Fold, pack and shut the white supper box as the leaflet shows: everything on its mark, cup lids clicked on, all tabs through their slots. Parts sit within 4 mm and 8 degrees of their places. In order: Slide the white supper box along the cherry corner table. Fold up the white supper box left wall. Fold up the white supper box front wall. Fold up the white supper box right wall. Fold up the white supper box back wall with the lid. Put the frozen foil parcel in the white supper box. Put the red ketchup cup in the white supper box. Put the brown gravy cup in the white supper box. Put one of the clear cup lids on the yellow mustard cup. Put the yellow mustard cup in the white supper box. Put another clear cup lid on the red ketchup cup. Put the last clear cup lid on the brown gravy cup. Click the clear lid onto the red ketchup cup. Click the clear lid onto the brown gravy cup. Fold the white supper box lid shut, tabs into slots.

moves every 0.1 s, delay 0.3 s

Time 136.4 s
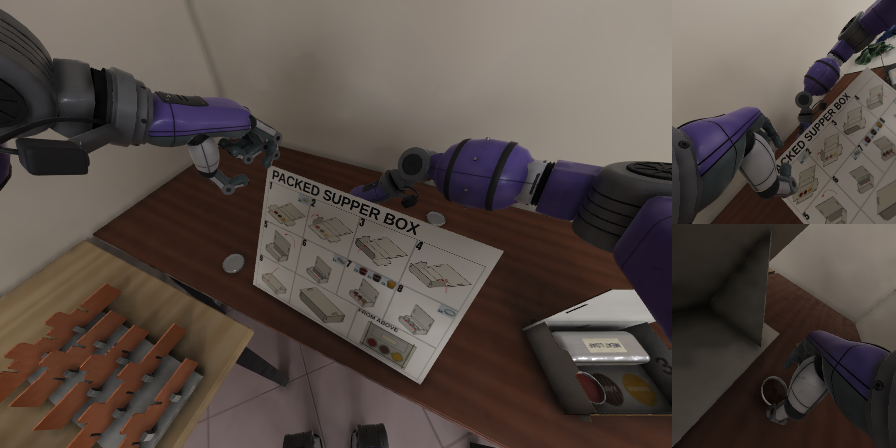C549 R514618349496599490406500533043t515507624i515587625m506544574r490540566e587547297 L471550318520596518428527436015t517474606i517432608m506456574r490460566e383537258 E495550

hold
hold
hold
hold
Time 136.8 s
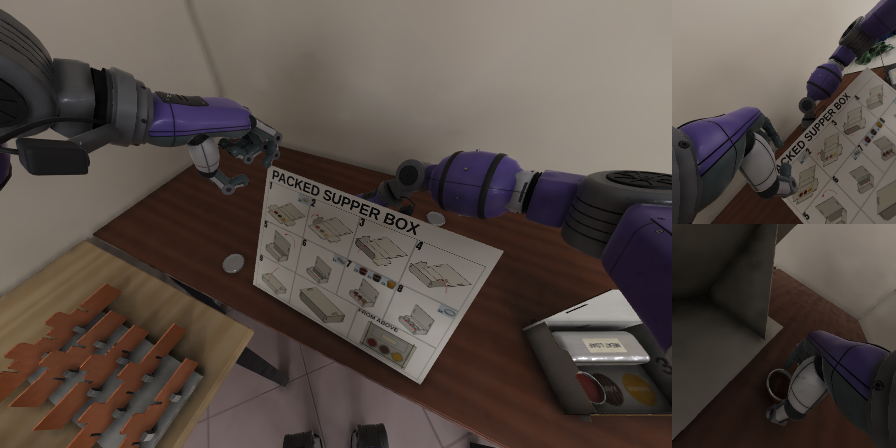C549 R515622349496599490406500533044t515507624i515587625m506544574r490540566e586549297 L471550318520596518428527437015t517474606i517432608m506456574r490460566e383537258 E495550

Rt500507500i500495500
Rt500513500i500489500
Rt500513500i500489500
Rt501500500i500497500
Rt501503500i501496500m500500499r500500499
Rt500508499i501491499m500500497r500500497
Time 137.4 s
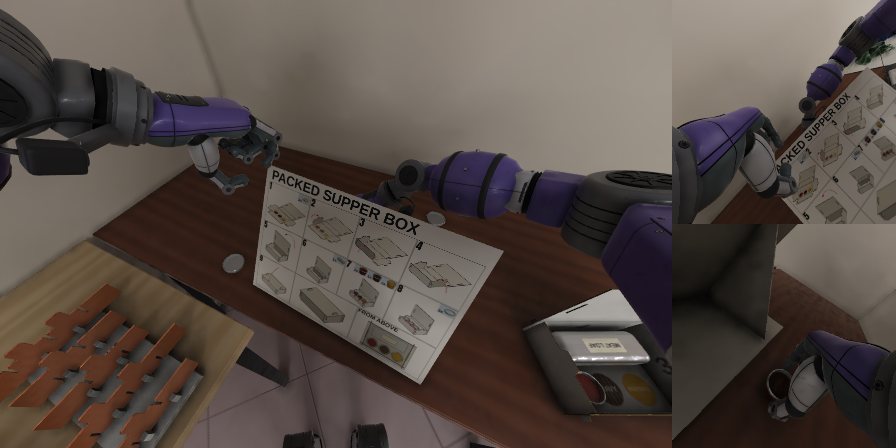C549 R515622349496599490406500533029t515517624i515578626m506544574r490540566e586549297 L471550318520596518428527437015t517474606i517432608m506456574r490460566e383537258 E495550

Rt500515498i501485498
Rm500500497r500500497
R500494500t501515497i501485497m500500497r500500497
R500484500t502516497m500500497r500500497
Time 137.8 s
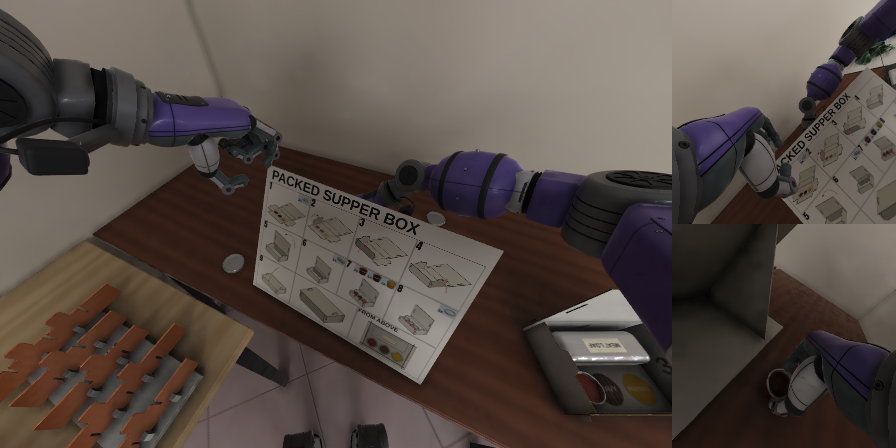C549 R515622349496599490406500533026t515518624i515575625m506544571r490540564e586549297 L471550318520596518428527437015t517474606i517432608m506456574r490460566e383537258 E495550

R510477496m500500497r500500497
R526477489500501500500m500500497r500501497
R539479483
R543480480499501500500m500500497r500501498e536485473
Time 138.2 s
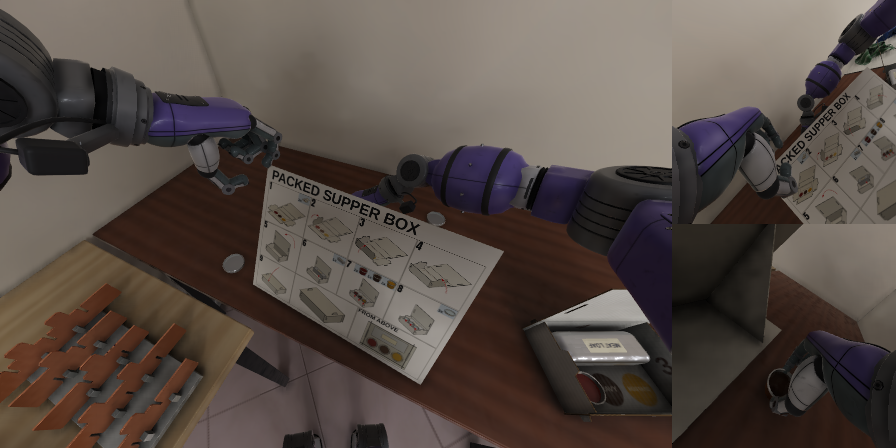C549 R516617348497599491406500533025t515519624i515575625m506544568r490540560e590546296 L471550318520596518428527437015t517474606i517432608m506456574r490460566e384537258 E495550

R543480479e534484471
R543479477e533485467
R541479475t501515497m500501498r500501499
R540478474500501500500
